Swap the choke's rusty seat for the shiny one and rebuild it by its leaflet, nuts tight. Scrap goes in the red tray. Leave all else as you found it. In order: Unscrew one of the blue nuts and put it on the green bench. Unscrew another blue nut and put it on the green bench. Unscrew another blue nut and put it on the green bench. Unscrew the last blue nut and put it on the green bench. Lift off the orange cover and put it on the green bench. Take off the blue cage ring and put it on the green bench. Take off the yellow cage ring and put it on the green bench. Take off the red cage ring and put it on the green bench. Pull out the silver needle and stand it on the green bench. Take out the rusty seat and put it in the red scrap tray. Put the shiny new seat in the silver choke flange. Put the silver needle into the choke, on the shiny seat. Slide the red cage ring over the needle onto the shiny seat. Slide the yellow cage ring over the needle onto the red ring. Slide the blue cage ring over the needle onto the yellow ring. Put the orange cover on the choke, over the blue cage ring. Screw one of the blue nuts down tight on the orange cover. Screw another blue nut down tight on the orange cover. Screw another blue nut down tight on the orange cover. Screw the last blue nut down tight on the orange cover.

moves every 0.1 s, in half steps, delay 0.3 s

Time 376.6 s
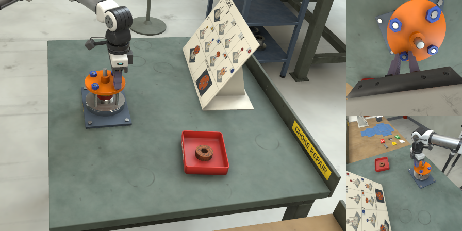C540 R465702524500600500501500600021e398643584

R500500500500620500500
R500500500499618499500
R500500500499618499500
R500500500500620500500
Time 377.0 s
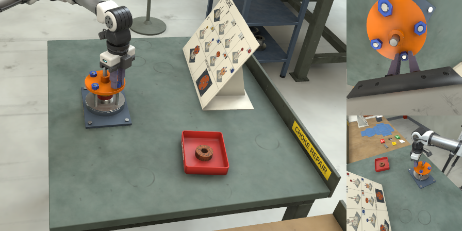C540 R465702524500600500570500571021e398646584

R500500500500620500500
R500500500500620500500
R500500500500620500500
R500500500500620500500
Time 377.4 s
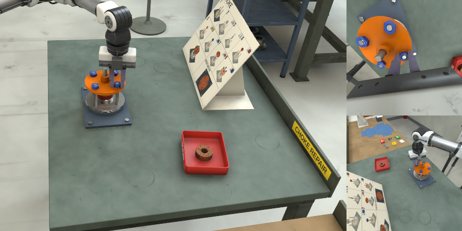C540 R465702523500600500598500482021e398649584

R500500500500620500500
R500500500500620500500e500514500
R500500500499618499500
R500500500499618499500
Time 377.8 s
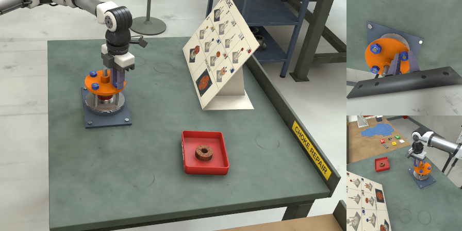C540 R465702524500600500558500419021e398651584

R500500500500612500510
R500500500500572500500
R500500500499528499500
hold
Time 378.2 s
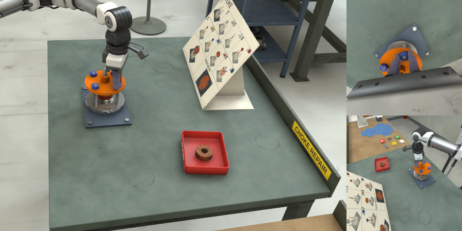C540 R465702524500600500467500406021e399653584

R500500500500492500500
R501500499500450500500
R501500499500406500500
R500500500500386500500
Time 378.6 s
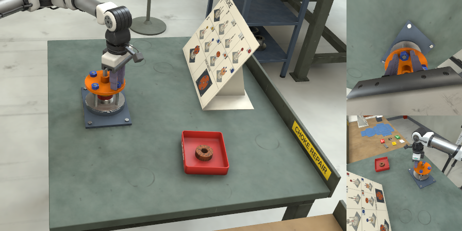C540 R465702524500600500456500410031e398654585

R499500501500382500500e500494500
R500500500499380501500
R500500500499380501500
R500502500500380500500
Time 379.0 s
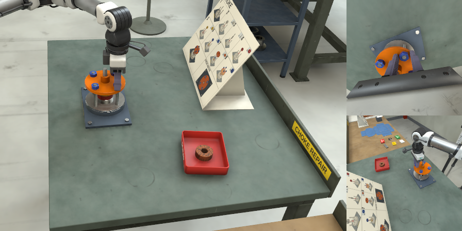C540 R465702524500600500531500405031e398652584

R500500500500380500500
R500500500500380500500e500494500
R500500500500380500500
R500500500499382501500
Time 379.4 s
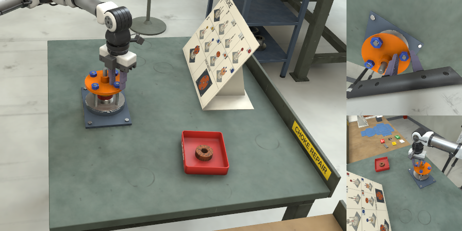C540 R465702523500600500588500453031e398650584

R500500500499382501500
R500498500500380500500
R500498500500380500500
R500500500500380500500
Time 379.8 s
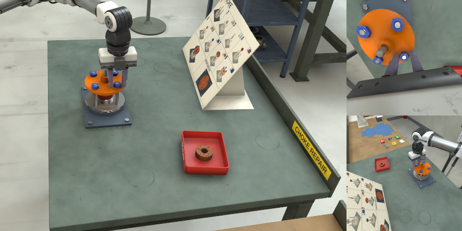C540 R465702524500600500593500537031e398648584

R500502500500380500500e497488500
R500500500500382500500
R500500500500382500500
R500500500500380500500
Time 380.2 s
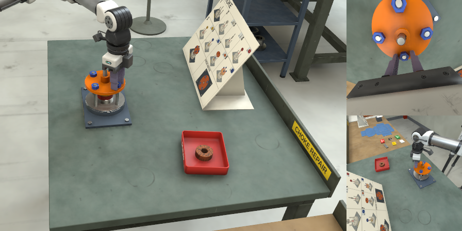C540 R465702524500600500520500598031e398644584

R500500500500380500500e499486499
R500498500500380500500
R500500500500380500500
R500500500500382500500
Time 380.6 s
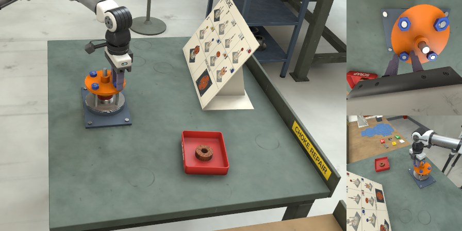C540 R465702524500600500447500585031e397641584

R500500500499390501469
R500500500499428501500
R500500500
hold
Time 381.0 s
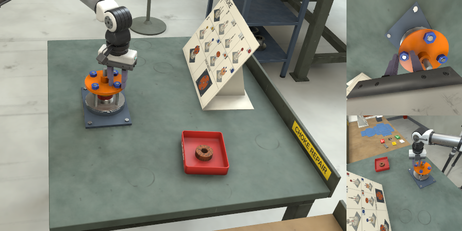C540 R465702524500600500401500515031e397638583

hold
hold
R500500500500544500500
R500500500500588500500
R500500500501608499500
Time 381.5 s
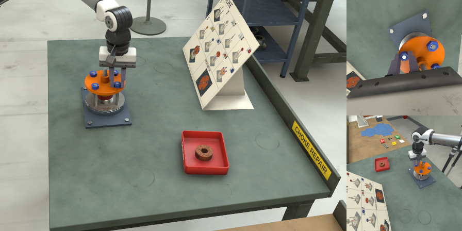C540 R465702524500600500400500493021e397636583

R500500500501608499500e503528506
R500500500500608500500
R500500500500608500500
R499500499500610500500
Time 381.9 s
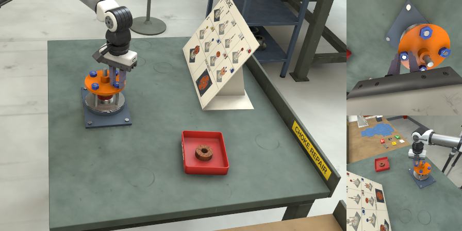C540 R465702524500600500414500551021e397638583

R499500499500610500500
R500500500500610500500
R500500500500608500500
R500500500500608500500
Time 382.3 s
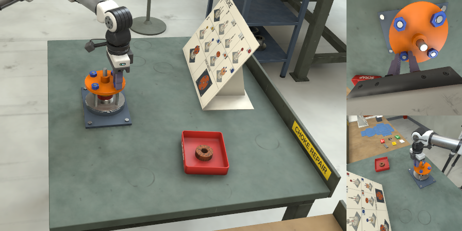C540 R465702524500600500477500597021e398643584

R500500500500608500500
R500500500500610500500
R500500500500610500500
R500500500500608500500
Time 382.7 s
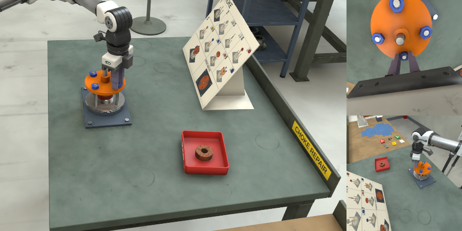C540 R465702523500600500553500585021e398646584

R500500500500608500500e501520501
R500500500500608500500
R500500500500608500500
R500500500500602500500
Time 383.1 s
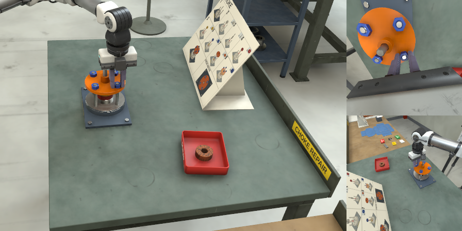C540 R465702523500600500599500512021e398649584

R501500501500592500500
R501500501500578500500
R501500501500566500500
R500500500500552500500
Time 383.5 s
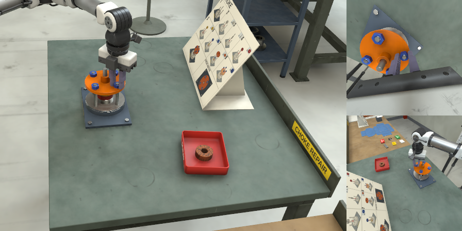C540 R465702523500600500581500442021e398651584

R500500500500540500500
R500500500500532500500
R500500500500524500500
R500500500500514500500
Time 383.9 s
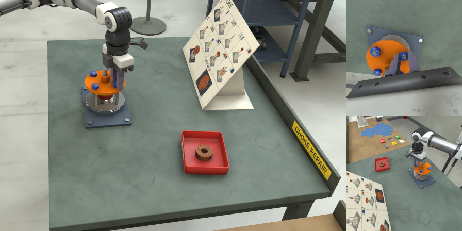C540 R465702524500600500556500417021e398652584

hold
hold
R500500500500504500512
hold
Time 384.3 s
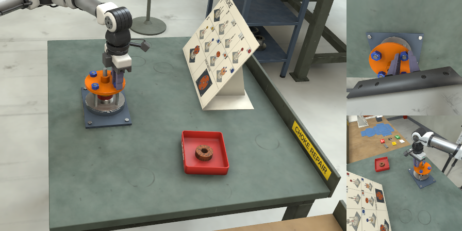C540 R465702524500600500545500410021e398652584

hold
hold
hold
hold
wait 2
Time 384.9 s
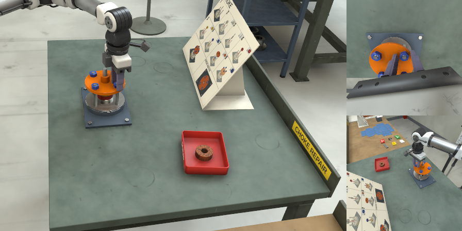C540 R465702524500600500543500410033e399652584

R500480500
R499456499
R490430498500504500500
R476420495500510500500
R442446488500518500500
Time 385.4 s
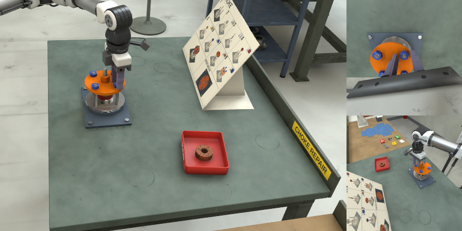C540 R465698523500600500543500410033e398650584

R419488480500522500500
R427532483500518500500
R452558490499514501500
R476562495499510501500
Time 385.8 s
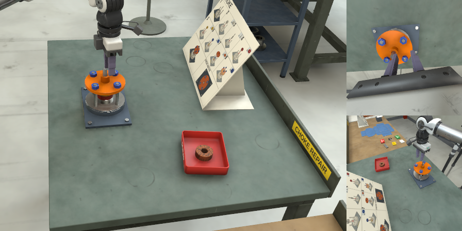C540 R455688521500600500533500405033e394644587

R492552497
R499538499
R500526500
R500514500
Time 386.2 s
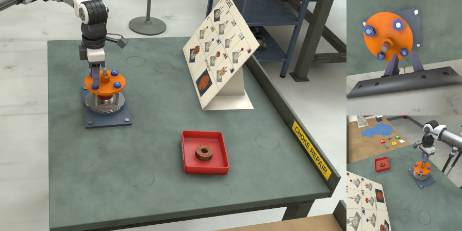C540 R448699520500600500526500403033e391651590

hold
hold
R500500500500500500467
hold
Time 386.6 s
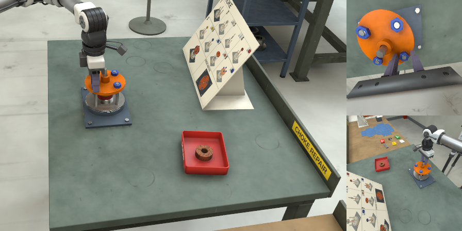C540 R448703519500600500526500403033e391652590

hold
hold
hold
hold
hold
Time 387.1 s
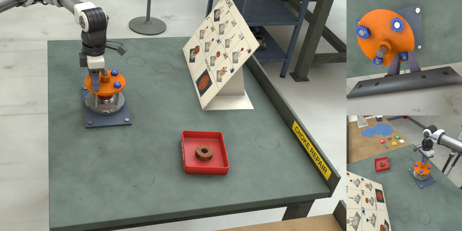C540 R448703520500600500526500403022e391652590

hold
R501500499500514500500
R501500499500526500500
R501500499500528500500
R499500499500522500500
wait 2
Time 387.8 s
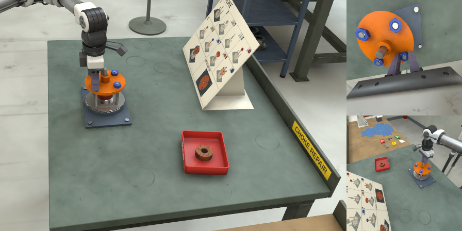C540 R448703520500600500519500402022e391652590

R501500499500504500510
hold
hold
hold
R500500500
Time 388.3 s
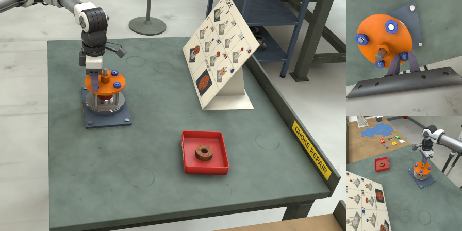C540 R448703520500600500510500400023e391653590

hold
hold
hold
R500480500
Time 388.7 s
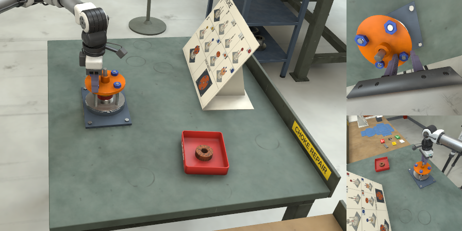C540 R448703519500600500509500400033e391653590

R498462504500498500500
R492458532500482500500
R485470563500466500500
R483488579500458500500
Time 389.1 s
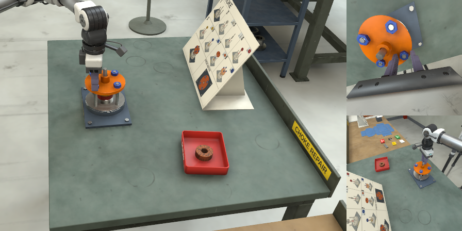C540 R448699520500600500509500400033e391651590

R483506573500462500500
R490524548500474500500
R495536521500486500500
R500534506
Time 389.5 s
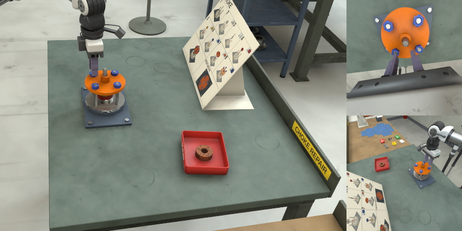C540 R445695532500600500532500405033e382649594

R501524501500498500467
R500512500500500500500
hold
hold
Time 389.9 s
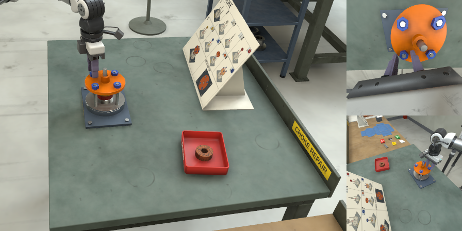C540 R444701537500600500541500409033e377652597

R500500500
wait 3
R500500500500512500500
R500500500500524500500
R500500500500528500500
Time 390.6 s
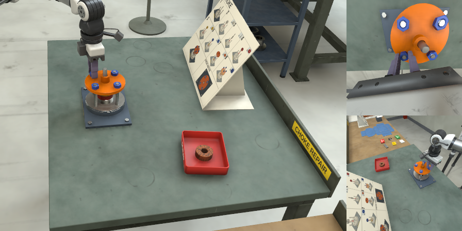C540 R444702537500600500541500409021e377652597

R500500500500522500500
R500500500500514500500
hold
hold
